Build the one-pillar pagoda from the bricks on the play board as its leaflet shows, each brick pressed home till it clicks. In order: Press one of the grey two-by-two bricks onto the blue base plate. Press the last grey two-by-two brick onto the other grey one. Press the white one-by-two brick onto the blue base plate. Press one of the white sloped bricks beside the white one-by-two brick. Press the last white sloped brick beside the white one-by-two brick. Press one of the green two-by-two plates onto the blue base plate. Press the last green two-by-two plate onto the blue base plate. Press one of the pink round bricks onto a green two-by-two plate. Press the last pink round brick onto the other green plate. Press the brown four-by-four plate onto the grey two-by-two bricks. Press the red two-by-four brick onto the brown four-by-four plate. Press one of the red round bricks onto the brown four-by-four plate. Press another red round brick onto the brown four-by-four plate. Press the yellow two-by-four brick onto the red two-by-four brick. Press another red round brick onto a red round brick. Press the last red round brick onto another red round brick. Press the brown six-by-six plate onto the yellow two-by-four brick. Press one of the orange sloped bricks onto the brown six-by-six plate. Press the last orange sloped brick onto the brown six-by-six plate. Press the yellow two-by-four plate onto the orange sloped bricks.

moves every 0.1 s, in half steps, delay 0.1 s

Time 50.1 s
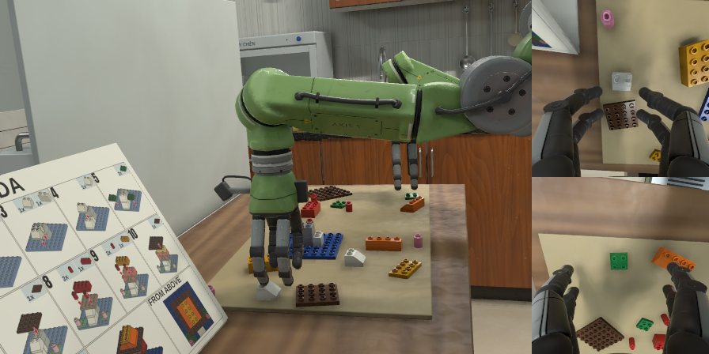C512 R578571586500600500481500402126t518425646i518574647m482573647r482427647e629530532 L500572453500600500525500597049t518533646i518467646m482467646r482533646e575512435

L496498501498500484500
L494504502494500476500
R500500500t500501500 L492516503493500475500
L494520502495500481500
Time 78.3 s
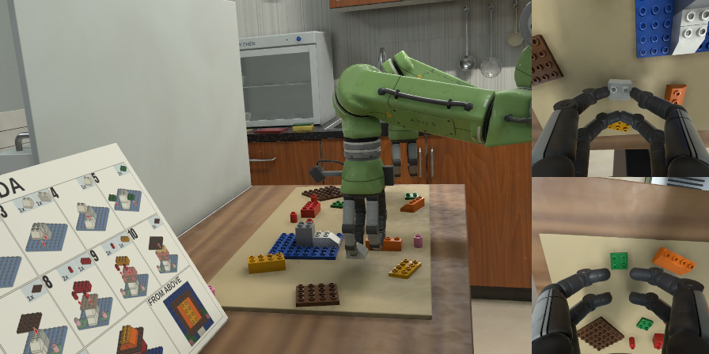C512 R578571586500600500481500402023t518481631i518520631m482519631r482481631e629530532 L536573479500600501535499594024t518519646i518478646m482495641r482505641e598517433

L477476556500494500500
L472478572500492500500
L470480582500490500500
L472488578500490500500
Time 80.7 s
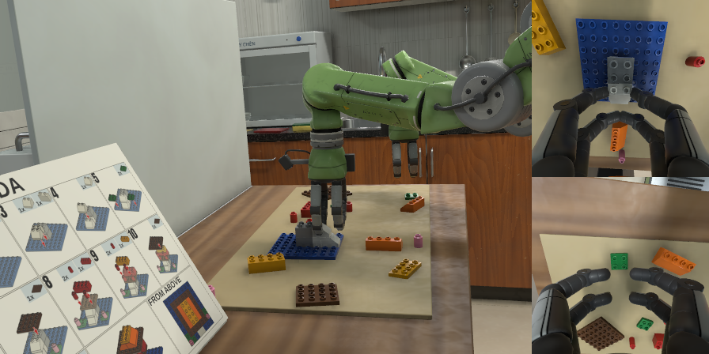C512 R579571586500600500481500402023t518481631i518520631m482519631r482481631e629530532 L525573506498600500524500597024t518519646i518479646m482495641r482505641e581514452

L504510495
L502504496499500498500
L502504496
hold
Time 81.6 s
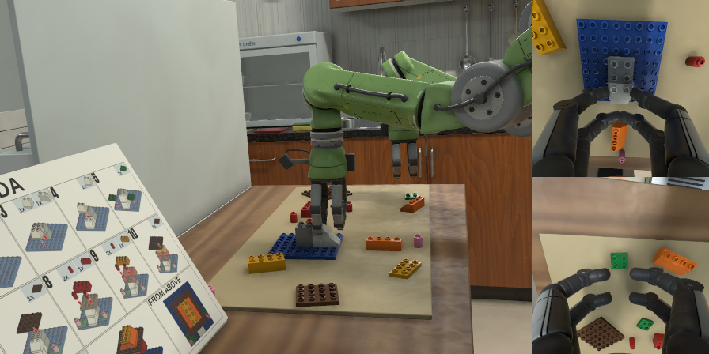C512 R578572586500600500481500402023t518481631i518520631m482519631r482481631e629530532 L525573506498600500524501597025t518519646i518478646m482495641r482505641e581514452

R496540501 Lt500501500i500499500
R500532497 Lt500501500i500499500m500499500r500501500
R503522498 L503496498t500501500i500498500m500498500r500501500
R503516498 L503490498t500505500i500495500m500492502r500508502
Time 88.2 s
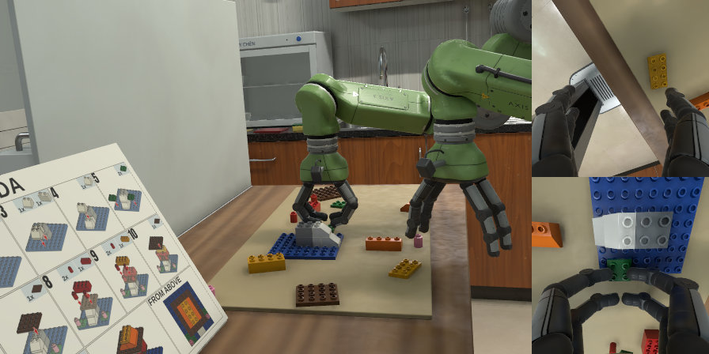C512 R525578523500600500403500524016t518483631i518516631m482509629r482491629e602523521 L569568462500600500435500576126t519573647i518427647m482427647r482573647e625516410

hold
R502506499 L503498500t500492500i500503500m500503500r500496500
R502510499500500497500 L503496500t500487500i500509500m500509500r500490500
R502510499 Lt500488500i500511500m500511500r500488500
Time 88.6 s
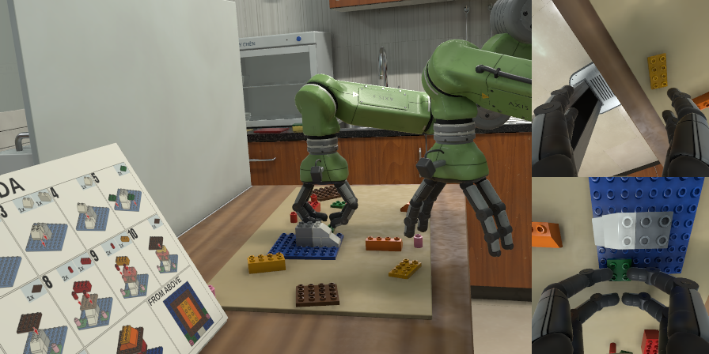C512 R525579522500600500403500524016t518483631i518516631m482509629r482491629e601523521 L569568462500600500435500576124t519569647i518429647m482429647r482571647e625516410

R502508499 Lt500492500i500510500m500511500r500489500
Lt500495500i500510500m500510500r500489500
Lt500496500i500510500m500510500r500489500
Lt500496500i500510500m500510500r500489500
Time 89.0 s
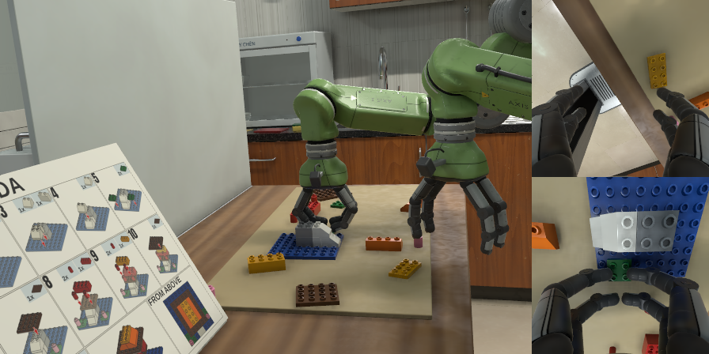C512 R525581522501600500403501524016t518483631i518516631m482509629r482491629e601522521 L569568463500600500435500576098t519557647i518443647m482443647r482556647e625516410

Lt500494500i500510500m500510500r500489498
Lt500493500i500510497m500511496r500488493
Lt500492500i500510493m500511492r500487488
R504508499 Lt500492498i500512487m500510489r500495493
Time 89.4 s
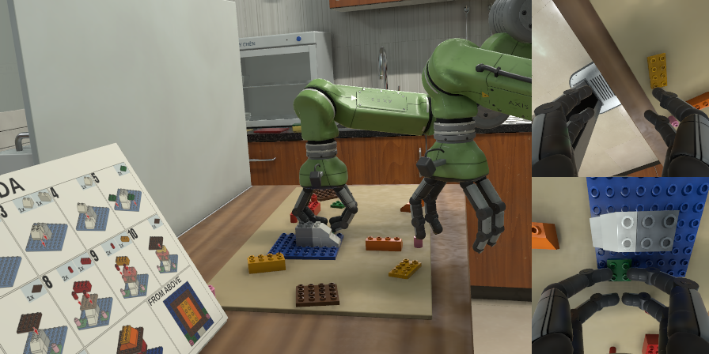C512 R525581522501600500403501524016t518483631i518516631m482509629r482491629e601522521 L569568463500600500435500576074t518548647i518458644m482459643r482537640e625516410

R504514499 Lt500492494i500505493m500504493r500497493
R507518499 Lt500492491i500504493m500503493
R507520499500500497500 Lt500495494m500502496r500498497
R507518499 Lt500496494
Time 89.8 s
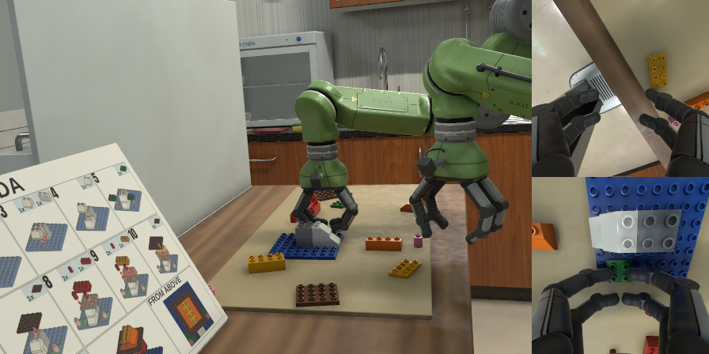C512 R525582522501600500403501524017t518484630i518516630m482509629r482491629e601522521 L570568462500600500435500576055t518538639i518466634m482466633r482534633e625516410

Lt500496495
R504506499502500499500 Lt500497499i500503499m500503499r500497499
R504498499 Lt500498502i500505499m500505499r500495499
R503496500 Lt500500498i500499500m500499500r500501500
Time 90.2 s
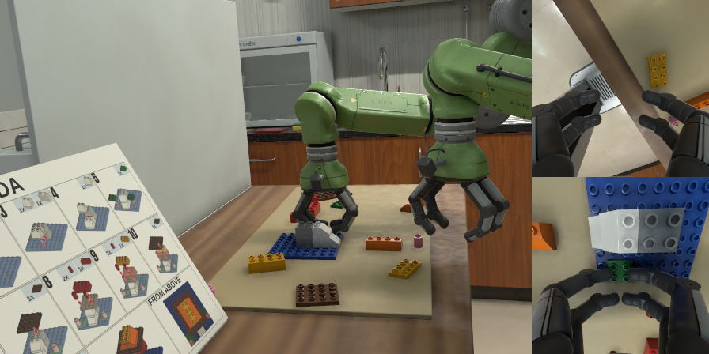C512 R525582522501600500403501525017t518484630i518517630m482509629r482491629e601523521 L569568462500600500435500576050t518534636i518468633m482468632r482532632e625516410

R502498499501500502500 Lt500500497
Lm500497501
hold
hold
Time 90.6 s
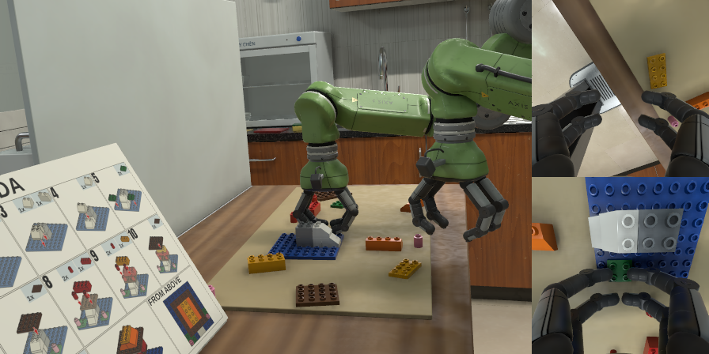C512 R525582522501600500403501525016t518484631i518516631m482509629r482491629e601523521 L569567463500600500435500576051t518534633i518466633m482467633r482534633e625516410

Rt500501500i500497499 L493498501500496500500
R501496502t500499500i500501500 L482494499500490500500
Rm500501500r500499500 L460492501500482500500
Rt500498500i500502500m500502500r500498500 L436492502500474500500
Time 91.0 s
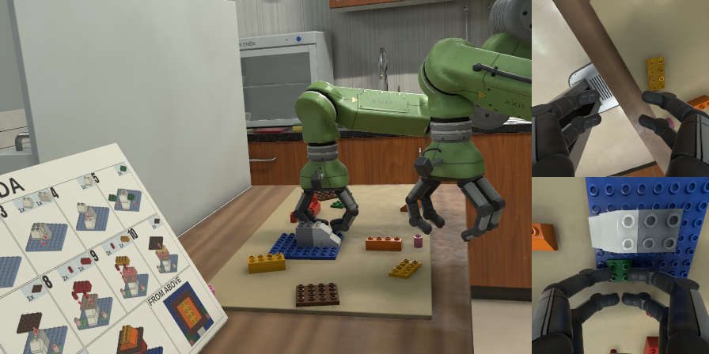C512 R525581522501600500403501525017t518483631i518516631m482509629r482491629e601523521 L566567462500600500431500573052t518534633i518466633m482466633r482534633e623517414

R502496499t500496500i500505500m500508501r500492501 L413494502500468500500
R502490499t500497500i500503500m500509501r500492501 L396494500498464501500
R501484502t500499499r500493501 L386494500500464503500
R501480502m500504501r500496501 L382494498500466503500
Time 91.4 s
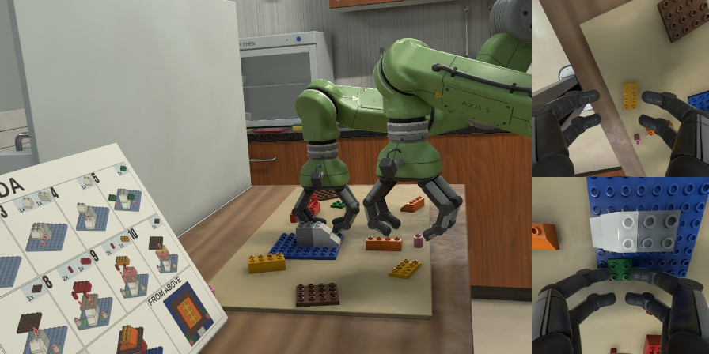C512 R525580522501600500403501525024t518480631i518520631m482517630r482483630e601523521 L542566463501600500414500551052t518534633i518466633m482466633r482534633e608519426

R503480508t500501500 L385496495498468501500
R506484518500504500500 L388498496500472503500
R512490539500508500500 L388500496500474503500
R519496564500512500500 L389502497500476503500
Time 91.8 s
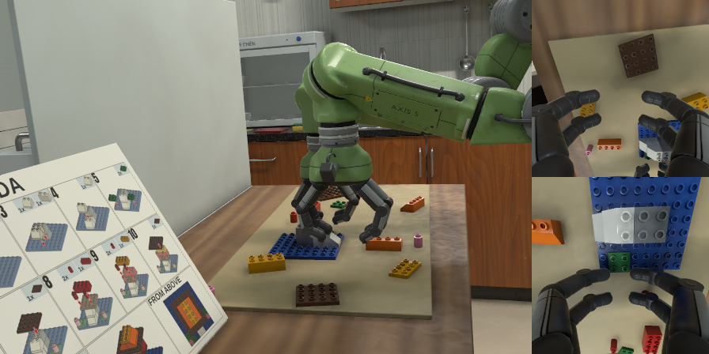C512 R526576527500600500404500527023t518481631i518520631m482519630r482481630e602523523 L517566461501600500405501530052t518534633i518466633m482466633r482534633e587518435

R526498586500516500500 L391504496500478503500
R528496605500520500500 L394506496500480503500
R531496612502522499500 L395508495500480503500
R533496614502524499500 L396510497501480504500
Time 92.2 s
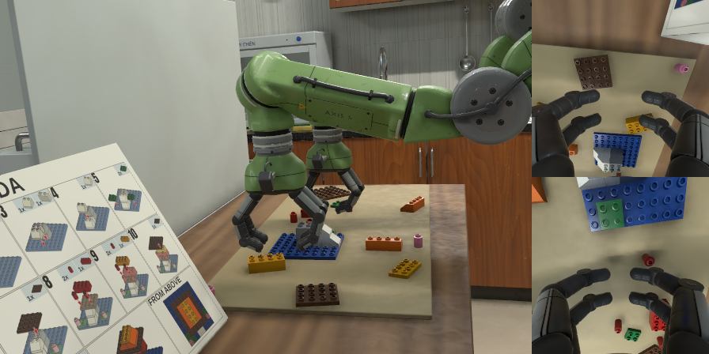C512 R531576545500600500408500539023t518481631i518520631m482519630r482481630e606524530 L496567461502600500401502516052t518534633i518466633m482466633r482534633e566513439

R530496614500522500500 L408508495501484504500
R530496614501522502500 L424508496501488504500
R528498602503520500500 L446508499501490504500
R525500584502516499500 L467506500500494503500
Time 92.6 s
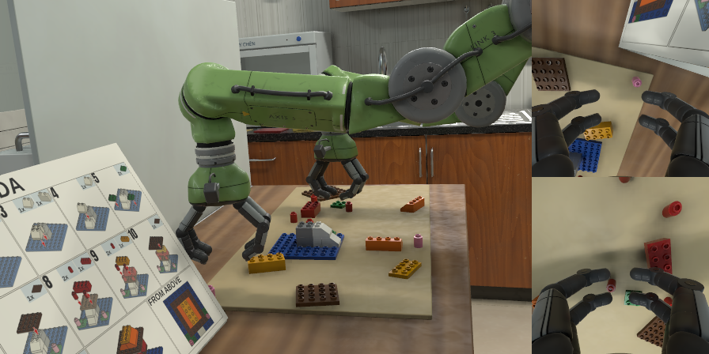C512 R538576573500600499417500555023t518481631i518520631m482519630r482481630e606523538 L475570459501600500400501504052t518534633i518466633m482466633r482534633e550504441

R519504561502512499500 L486504501500498503500
R512506539503508500500
R508504519 L503500500
R504500505 L502498499501500502500
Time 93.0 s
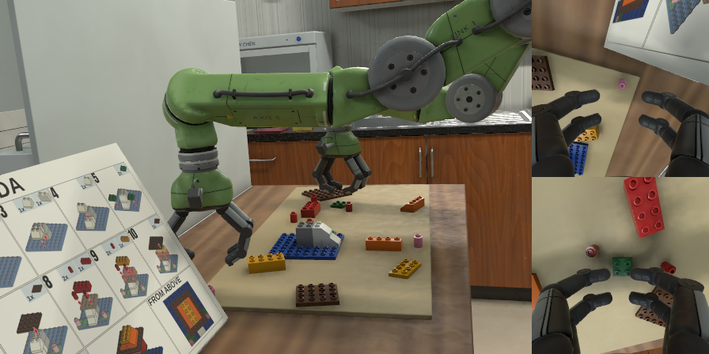C512 R540577583500600500421500561023t518481631i518520631m482519630r482481630e606522542 L473570460500600500400500503052t518534633i518466633m482466633r482534633e548503442

hold
R500498497500500500500
L503500500
Lt500502502i500497503m500497503r500503503
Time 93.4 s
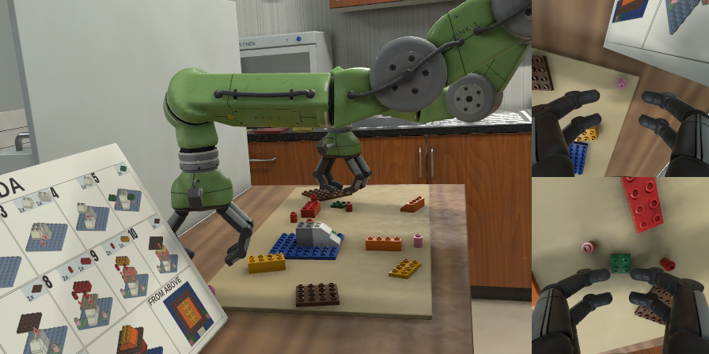C512 R540577583500600500421500561023t518481631i518520631m482519630r482481630e606522542 L473571460500600500400500503052t518534633i518466633m482466633r482534633e548503441

Lt500512509i500487510m500487510r500513510
Lt500523513i500473514m500473513r500527514
Lt500534510i500471511m500471510r500529511
Lt500522505i500476504m500476504r500524504
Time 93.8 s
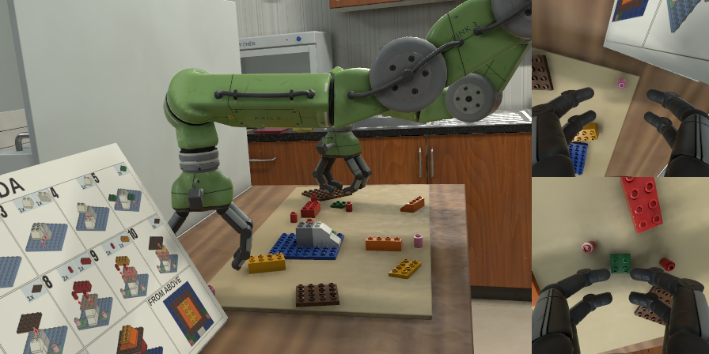C512 R540577583500600500421500561023t518481631i518520631m482519630r482481630e606522542 L473571460500600500400500503104t519559647i518439647m482440647r482561647e548503441

Li500488500r500512500
Lt500504499i500494499m500494499r500506499
hold
hold
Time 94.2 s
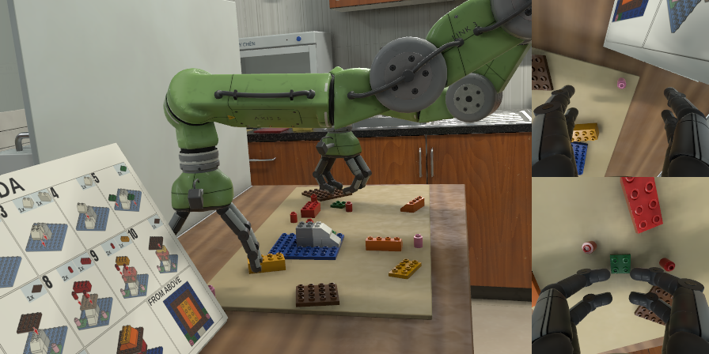C512 R540577583500600500421500561023t518481631i518520631m482519630r482481630e606522542 L473571460500600500400500503126t519571647i518427647m482427647r482573647e548503441

Lt500503500
R503506500 Lt500502500
R501520502
R501524502
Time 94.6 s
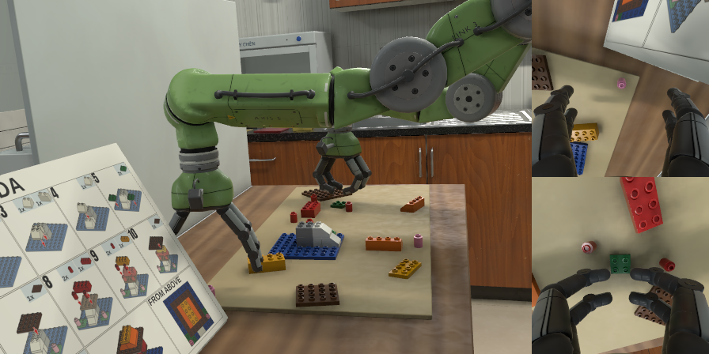C512 R540579583500600500421500561023t518481631i518520631m482519630r482481630e606522542 L473571460500600500400500503126t519574647i518426647m482426646r482574647e548503441

R502520499
R502512499
R502508499
hold
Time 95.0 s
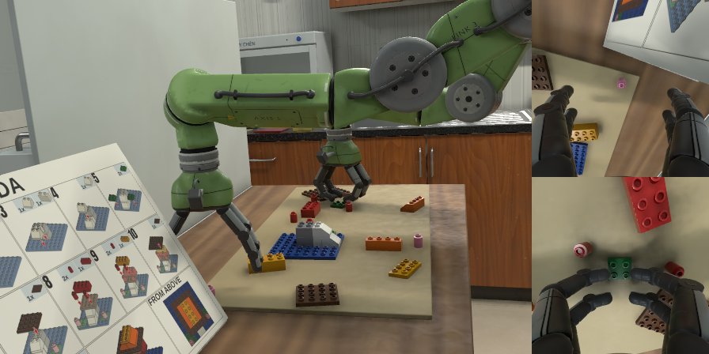C512 R540583583500600500420500561023t518481631i518520631m482519630r482481630e606522542 L473571460500600500400500503126t519574647i518426647m482426646r482574647e548503441

hold
hold
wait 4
R503500498t500506500i500495500m500495500r500505500 L502496499t500494500i500505500m500506500r500495500
Lt500489500i500511500m500512500r500489500
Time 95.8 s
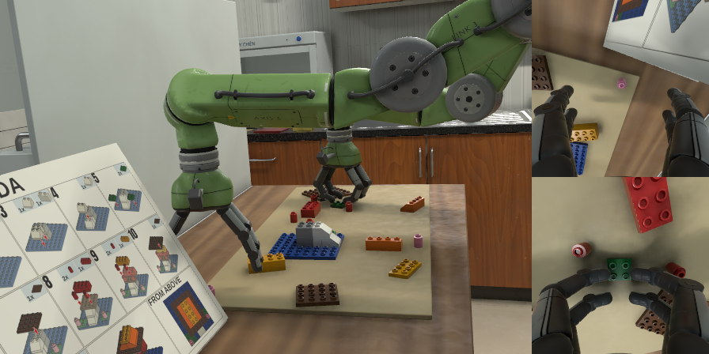C512 R540583583500600500421500561021t518482631i518519631m482518631r482482631e606522542 L473570460500600500400500503126t519572647i518428647m482428647r482572647e548503441

R502500499i500495500m500495500r500505500 Lt500489500i500511500m500512500r500489500
Rt500499499i500499499m500495500r500505500 Lt500491499i500510499m500511499r500490499
Rt500500498i500496498m500498499r500502499 Lt500494500i500510500m500512500r500490500
Rt500502498i500495497m500498498r500502498 Lt500495500i500511500m500512500r500489500
